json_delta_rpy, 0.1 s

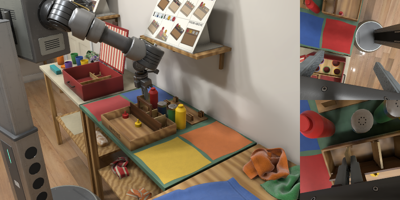R 485 -294 125, 14 -4 -99, -28 -96 0, 5. L 371 16 475, -5 -17 -98, -95 30 0, 110. Base. Camera -640 -1296 842, 68 59 -44, 64 -77 -3

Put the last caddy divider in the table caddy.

{"right": {"position": {"x": -0.6, "y": 0.1, "z": -1.9}, "grip": 0.00}}
